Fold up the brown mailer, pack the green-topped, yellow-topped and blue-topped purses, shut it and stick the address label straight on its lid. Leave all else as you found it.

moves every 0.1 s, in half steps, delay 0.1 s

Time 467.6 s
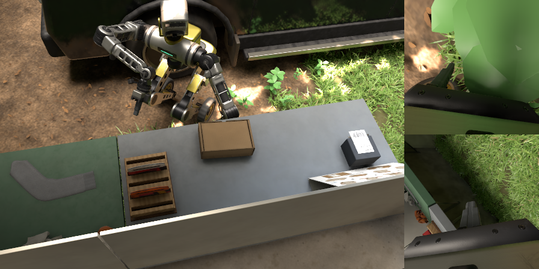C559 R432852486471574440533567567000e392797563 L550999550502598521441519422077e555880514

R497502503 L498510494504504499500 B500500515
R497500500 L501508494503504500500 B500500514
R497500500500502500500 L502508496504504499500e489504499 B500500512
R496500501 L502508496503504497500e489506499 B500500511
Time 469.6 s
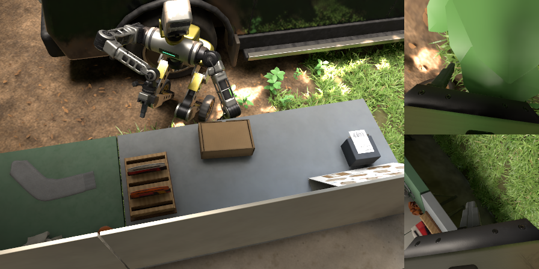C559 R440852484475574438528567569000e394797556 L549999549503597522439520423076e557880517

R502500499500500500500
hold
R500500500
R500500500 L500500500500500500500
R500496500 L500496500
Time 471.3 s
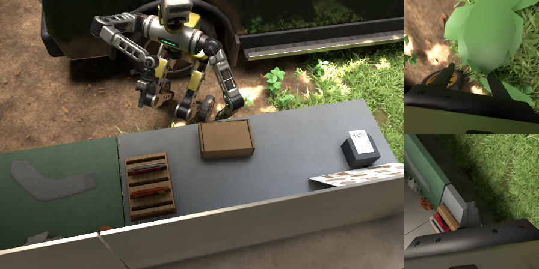C559 R440827483475575438528567569000e394773557 L549978549503597522439520423075e558855516

R500484500e500476497 L500484500e493482504
hold
hold
hold
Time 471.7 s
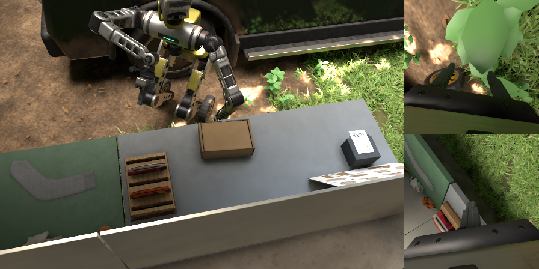C559 R440824483475575438528567569000e394770556 L549975549503597522439520423075e556853517

hold
L522458495493490498500e567462515
L541416487485478494500e624424538
L552400481481474495500e635408557
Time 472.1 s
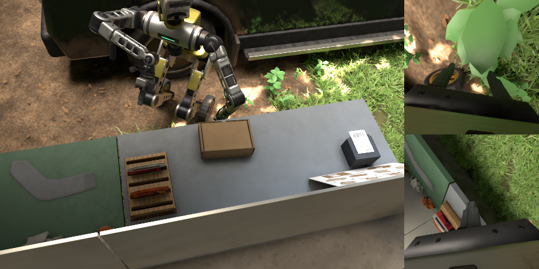C559 R440824483475575438528567569000e394769556 L552969548504598519444518419075e570844521

L549400478481476495495e613406565
L551400477479476494500
L552400478479476494500
L550400479482476494500
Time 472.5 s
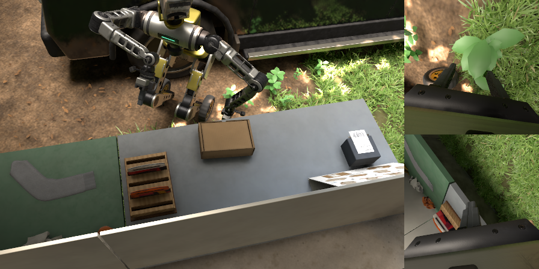C559 R440824483475575438528567569000e394769556 L561950544505600507458509410070e586829531

L551400477484476493495
L549400475484476490500
L551400477485478489500
L549400475485478489500
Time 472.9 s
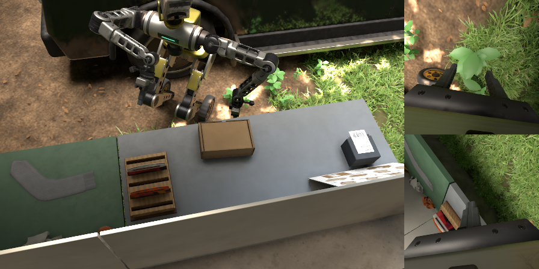C559 R440824483475575438528567569000e394769556 L574926539512599495477497403065e597803548

L551400474487478487495e505412579
L551398474489478486500
L550398472487478485500
L551398474487478485500
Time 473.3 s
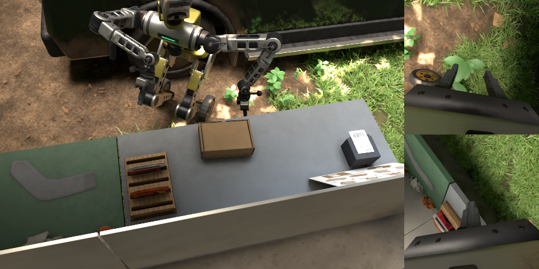C559 R440824483475575438528567569000e394770556 L584904533523597488493489401060e596785563

L551400474489478486495
L549398475489480486500e465430549
L548398473487480485500e461434547
L550398472486480486500e457440543
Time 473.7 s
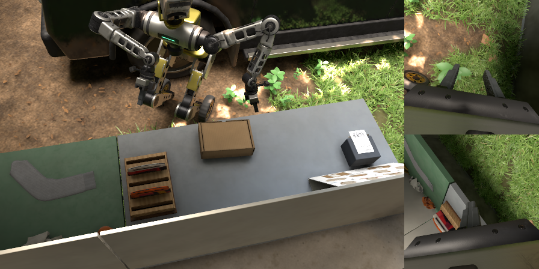C559 R440824483475575438528567569000e394769556 L595882527536592484506481402055e589769574

L547402472486480486495e458448537
L537416475486484486500
L529434479488488489500
L525442480487490490500e490498539
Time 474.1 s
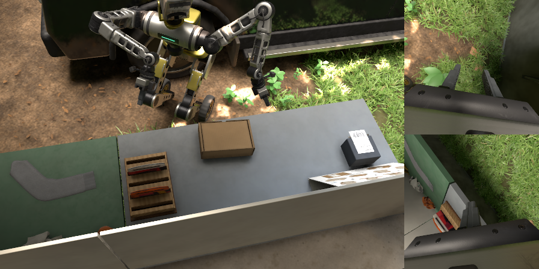C559 R440824483475575438528567569000e394770556 L604862522547586480517470406050e581760580

L525438477485492489500e519548577
L527432476484492487500e535584590
L529426476481490487495e529582570
L530414470479488484500e519558539
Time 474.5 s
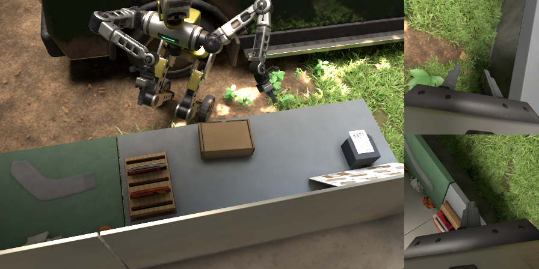C559 R440824483475575438528567569000e394770556 L609850517554580475519459411050e584769593

L533402465474488480500e516550523
L537398460472488479500e525560508
L541400459471488480495e532572495
L544410453472490482500e536576481
